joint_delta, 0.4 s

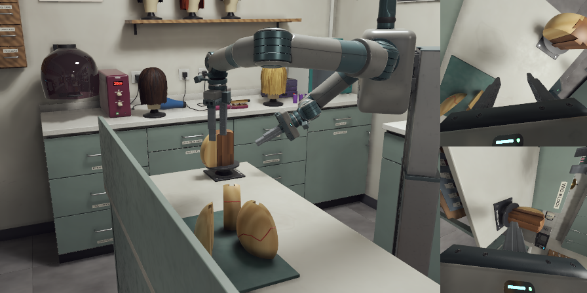R joints 46 26 -90 132 -10 -82 -17, 518 36 141, 77 39 -50, 45 23 87, 0. L joints 104 53 -111 104 -84 79 42, 594 333 243, 0 0 -100, -13 -99 0, 75. Torso joints 842. Base. Camera 94 1742 635, 32 -91 -28, -94 -33 -1

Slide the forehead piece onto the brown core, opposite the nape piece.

L507615504539480528231503 B500500500
